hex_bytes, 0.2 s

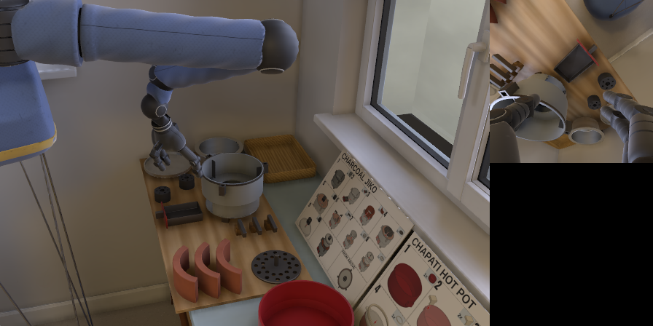R -198 886 1513, 21 94 28, -86 4 51, 111, tips 0 -68 177, 15 66 178, -15 66 178. Camera 1847, 0 50 87, 100 -1 0

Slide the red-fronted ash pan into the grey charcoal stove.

91B8B582F7DE804B9E437800800800800800800800800800
